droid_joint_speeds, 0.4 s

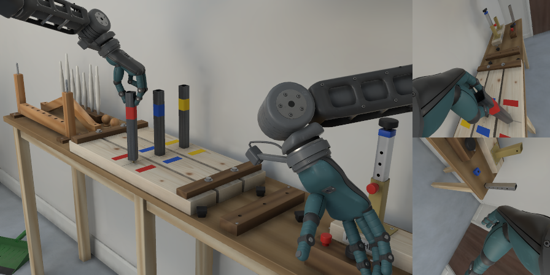R joints 0 44 -121 121 13 -104 154, -234 -245 196, -76 -11 -64, 45 -79 -41, 96, tips 15 -12 123, 21 106 124, 4 106 125, -13 107 122. L joints 0 63 -26 100 95 -59 -78, 378 331 226, -1 1 -100, -12 99 1, 10, tips 17 -34 123, 26 -67 126, 6 -52 121, -10 -42 56. Torso joints 612. Base. Camera -816 -217 565, 91 25 -33, 27 -96 1

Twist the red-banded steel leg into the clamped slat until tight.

[0.00, -0.01, 0.00, -0.01, 0.00, 0.00, 0.00, 0.00, 0.000, 0.000, 0.000, 0.000, 0.000, 0.000, 0.000, 0.000, 0.000, 0.000, 0.000, 0.000, 0.58, -0.30, -0.35, -0.32, -0.16, -0.98, -0.98, 1.00, -0.011, 0.040, 0.033, 0.008, -0.034, 0.018, -0.001, 0.000, -0.002, 0.000, -0.002, -0.002, 0.000, 0.000, 0.000, 0.000]
